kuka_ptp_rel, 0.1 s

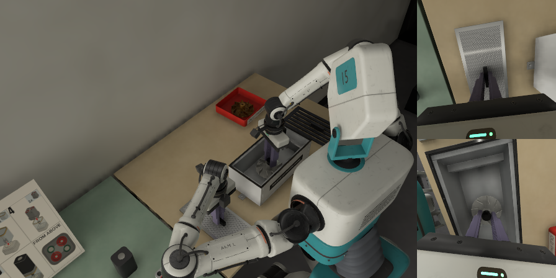R joints 147 0 -131 108 -31 53 166, 351 -7 65, 0 0 -100, 98 -21 0, 27. L joints 113 76 -104 137 99 -91 67, 306 286 22, 0 0 -100, 12 -99 0, 11. Torso joints 215. Base. Camera -262 704 1147, 57 -40 -72, -62 -78 -5

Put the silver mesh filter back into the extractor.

R: PTP_REL {A1 0.50, A2 -0.05, A3 -0.12, A4 0.20, A5 0.36, A6 -0.19, A7 1.02}
R: GRIP(0.0)
L: GRIP(0.0)
